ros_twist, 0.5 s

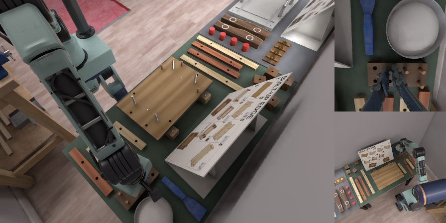R 606 -69 50, 0 0 -100, 40 -92 0, 9. Base. Camera 751 -44 706, -40 29 -87, 66 75 -5

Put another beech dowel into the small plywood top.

twist: {linear: {x: -0.138, y: -0.015, z: 0.101}, angular: {x: 0.00, y: 0.00, z: 0.00}}
gripper: {position: 0.000}
cmd_vel: {linear: {x: 0.000, y: 0.000}, angular: {z: 0.000}}
